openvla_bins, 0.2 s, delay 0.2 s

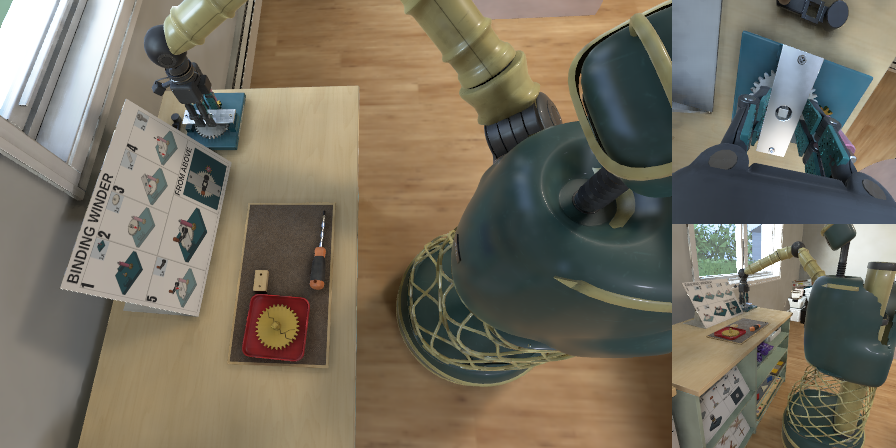R -353 -302 1065, 8 36 93, 4 -93 36, 43. Base. Camera 1668, -8 -37 -93

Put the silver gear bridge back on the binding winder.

127 129 129 128 128 128 77 128 128 128
